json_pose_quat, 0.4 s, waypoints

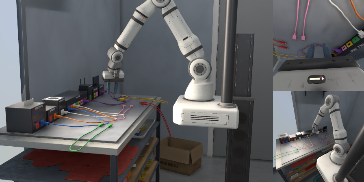R 538 -30 108, 19 -29 -94, 85 53 1, 29. Base. Camera -19 1758 434, 22 -96 -17, -97 -23 0
{"arm": {"position": [0.538, -0.030, 0.108], "rotation": [0.157, 0.479, 0.860, -0.083], "gripper": 0.029}, "base": [0.000, 0.000, 0.000]}

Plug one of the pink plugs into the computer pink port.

{"arm": {"position": [0.483, -0.077, 0.076], "rotation": [0.134, 0.633, 0.754, -0.112]}}
